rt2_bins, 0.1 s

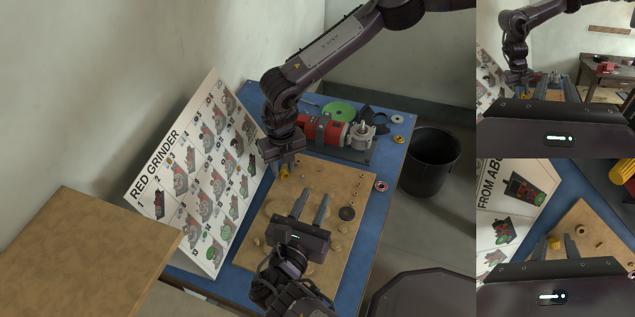R 557 -33 29, 0 -1 -100, -71 -71 0, 32. L 411 149 212, 0 -100 0, -100 0 0, 30. Base. Camera 268 613 898, 36 -55 -75, -90 -43 -12

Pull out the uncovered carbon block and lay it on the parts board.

0 128 123 141 129 129 125 180 128 128 128 128 128 128 186 128 128 128
